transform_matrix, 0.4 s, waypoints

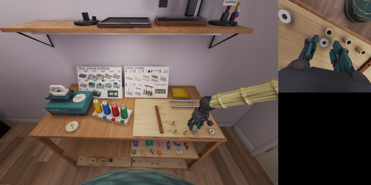R 580 -363 57, -1 1 -100, -19 98 1, 46. Base. Camera 133 5 742, 75 5 -66, 6 -100 0
matrix: -0.981 -0.193 -0.005 0.580 -0.193 0.981 0.006 -0.363 0.004 0.007 -1.000 0.057; gripper: 0.046
base: 0.000 0.000 0.000

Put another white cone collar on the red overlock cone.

matrix: -0.983 -0.182 -0.004 0.581 -0.182 0.983 0.007 -0.364 0.003 0.008 -1.000 0.029
base: 0.000 0.000 -0.001
